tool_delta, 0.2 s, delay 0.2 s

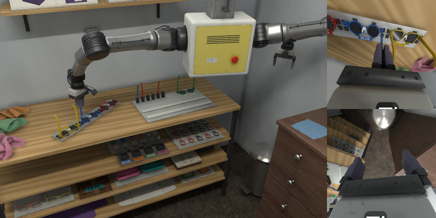R 745 713 1749, 0 100 0, 89 0 -45, 94. L -452 817 1432, -3 100 2, -53 0 -85, 5. Base. Camera 959, 0 51 86, 100 0 0

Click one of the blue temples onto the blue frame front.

R500500500 L501500513500499502495 B500500500
